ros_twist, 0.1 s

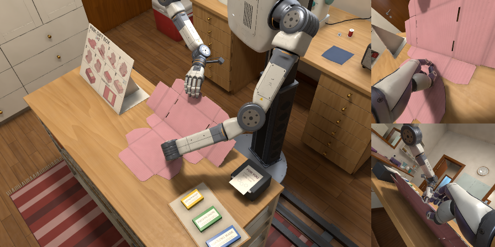R 313 -63 978, 45 53 -72, 46 55 69, 26, tips 15 25 124, 21 66 125, 4 67 126, -13 67 122, -28 69 109. L 523 114 853, 1 3 -100, 33 94 3, 0, tips 32 -78 95, 29 -111 121, 5 -40 64, -10 -38 59, -22 -37 55. Base. Camera 814 915 2092, -26 -59 -77, -88 48 -7

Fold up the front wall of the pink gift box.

right_twist: {linear: {x: 0.158, y: 0.039, z: 0.141}, angular: {x: -0.06, y: 0.04, z: -0.03}}
right_gripper: {position: 0.022}
right_thumb: {thumb_x: 0.001, thumb_y: 0.015, thumb_z: 0.006}
right_index: {index_x: 0.000, index_y: 0.000, index_z: 0.000}
right_middle: {middle_x: 0.000, middle_y: 0.000, middle_z: 0.000}
right_ring: {ring_x: 0.000, ring_y: 0.000, ring_z: 0.000}
right_little: {little_x: 0.000, little_y: 0.000, little_z: 0.000}
left_twist: {linear: {x: 0.000, y: 0.000, z: 0.000}, angular: {x: 0.00, y: 0.00, z: 0.00}}
left_gripper: {position: 0.000}
left_thumb: {thumb_x: 0.000, thumb_y: 0.000, thumb_z: 0.000}
left_index: {index_x: 0.000, index_y: 0.000, index_z: 0.000}
left_middle: {middle_x: 0.000, middle_y: 0.000, middle_z: 0.000}
left_ring: {ring_x: 0.000, ring_y: 0.000, ring_z: 0.000}
left_little: {little_x: 0.000, little_y: 0.000, little_z: 0.000}
cmd_vel: {linear: {x: 0.000, y: 0.000}, angular: {z: 0.00}}
